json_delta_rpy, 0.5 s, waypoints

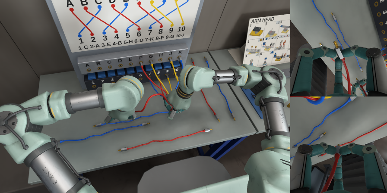R 432 -57 996, 3 17 -99, -91 -41 -10, 9, tips 0 -14 131, 10 5 131, -11 5 131. L 430 170 1073, 29 14 -95, 96 -1 30, 14, tips 0 17 132, 12 -7 132, -11 -7 131. Base. Camera 74 168 1698, 55 -16 -82, -23 -97 3

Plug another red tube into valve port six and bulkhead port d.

{"right": {"position": {"x": 6.2, "y": -32.2, "z": 32.5}, "rotation": {"roll": -9.4, "pitch": 1.8, "yaw": 4.8}, "grip": 0.00, "thumb": {"thumb_x": 0.0, "thumb_y": 7.5, "thumb_z": -5.0}, "index": {"index_x": -10.5, "index_y": -7.5, "index_z": -8.5}, "middle": {"middle_x": 11.0, "middle_y": -7.0, "middle_z": -8.0}}, "left": {"position": {"x": -0.3, "y": -33.2, "z": -150.1}, "rotation": {"roll": 0.1, "pitch": 13.8, "yaw": 0.0}, "grip": 0.00, "thumb": {"thumb_x": 0.0, "thumb_y": -6.6, "thumb_z": -4.2}, "index": {"index_x": -0.8, "index_y": 4.8, "index_z": -1.6}, "middle": {"middle_x": 1.0, "middle_y": 4.9, "middle_z": -2.0}}, "base": {"forward": -0.1, "left": 0.0, "turn_left": 0.0}}
